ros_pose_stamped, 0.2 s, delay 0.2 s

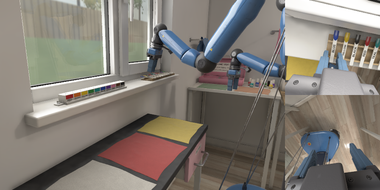R 333 -248 905, 1 5 -100, 6 -100 -5, 87. L 598 264 1043, 23 7 -97, 29 -96 0, 23. Base. Camera -218 1093 1163, 71 -66 -23, -68 -73 0
right_pose: {position: {x: 0.3326, y: -0.2476, z: 0.9055}, orientation: {x: -0.999, y: -0.030, z: -0.004, w: 0.025}}
right_gripper: {position: 0.0870}
left_pose: {position: {x: 0.5983, y: 0.2643, z: 1.0435}, orientation: {x: -0.982, y: -0.147, z: -0.119, w: 0.016}}
left_gripper: {position: 0.0227}
base: {forward: 0.0000, left: 0.0000, turn_left: 0.000}

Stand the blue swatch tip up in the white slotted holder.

right_pose: {position: {x: 0.3326, y: -0.2478, z: 0.9055}, orientation: {x: -0.999, y: -0.030, z: -0.004, w: 0.025}}
left_pose: {position: {x: 0.6076, y: 0.2651, z: 1.0267}, orientation: {x: -0.985, y: -0.147, z: -0.094, w: 0.014}}
